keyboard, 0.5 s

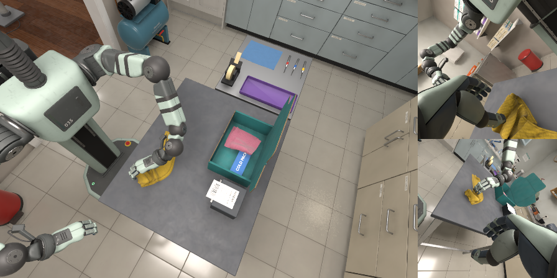R -370 774 34, 0 100 0, 82 -1 57, 40, tips 13 13 104, 17 66 105, 3 65 105, -10 66 102. L -237 857 269, -33 93 -16, 84 37 40, 50, tips 13 -7 105, 18 -70 106, 3 -70 106, -11 -70 102. Base. Camera 929, 5 89 44, 100 -5 0

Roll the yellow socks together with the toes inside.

R> a1 s1 L> a24 s11 i10 e1 l21 z6
